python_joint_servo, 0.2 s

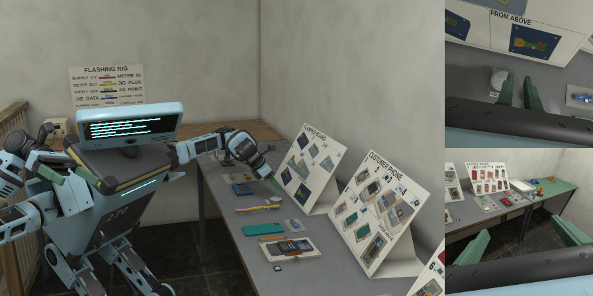R joints 57 86 49 138 -91 88 22, 376 -377 1171, 95 6 -30, 17 -92 35, 110. L joints 138 81 -93 127 -121 97 88, 487 468 888, 42 45 -79, 72 -70 -1, 17. Torso joints 264. Base. Camera 1224 -974 1540, -55 79 -29, 83 56 -3
right.servo_j([0.994, 1.495, 0.857, 2.409, -1.588, 1.533, 0.381])
right.gripper.move(0.110)
left.servo_j([2.405, 1.413, -1.620, 2.223, -2.118, 1.690, 1.535])
left.gripper.move(0.017)
torso.move(0.264)
base.move(0.000, 0.000, 0.000)

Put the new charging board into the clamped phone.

right.servo_j([0.990, 1.481, 0.854, 2.418, -1.596, 1.536, 0.380])
left.servo_j([2.389, 1.242, -1.651, 2.134, -2.126, 1.696, 1.625])
torso.move(0.268)
